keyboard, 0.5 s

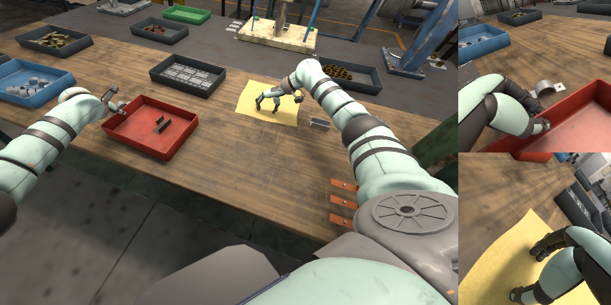R 182 483 586, -1 100 1, -95 -1 32, 51, tips 12 7 104, 18 70 105, 4 70 105. L -370 457 506, 35 82 45, 83 -5 -55, 2, tips 13 -29 105, 17 -44 105, 3 -43 105. Camera 495, 4 80 59, 100 -5 0

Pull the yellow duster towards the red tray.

R> x2 thumb 1 0 1 L> a1 z24 thumb 0 12 0 index 0 -13 0 middle 0 -15 0
